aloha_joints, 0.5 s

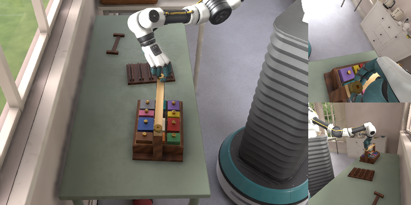R joints 49 28 52 56 -105 -87, 537 -381 182, 0 0 -100, 17 98 0, 23, tips 15 27 125, 24 66 125, 6 65 125, -9 40 66, -21 39 59. Torso joints 427. Base. Camera 1321 267 1030, -54 -47 -70, -66 75 0
[0.863, 0.485, 0.910, 0.984, -1.839, -1.523, 0.24, 0.015, 0.027, 0.125, 0.024, 0.066, 0.125, 0.006, 0.065, 0.125, -0.009, 0.040, 0.066, -0.021, 0.039, 0.059, 0.427, 0.000, 0.000, 0.000]

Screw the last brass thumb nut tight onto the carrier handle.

[0.599, 0.566, 1.312, 1.047, -1.587, -0.952, 0.06, 0.016, 0.039, 0.122, 0.023, 0.060, 0.124, 0.006, 0.059, 0.123, -0.009, 0.040, 0.063, -0.021, 0.040, 0.057, 0.427, 0.000, 0.000, 0.000]
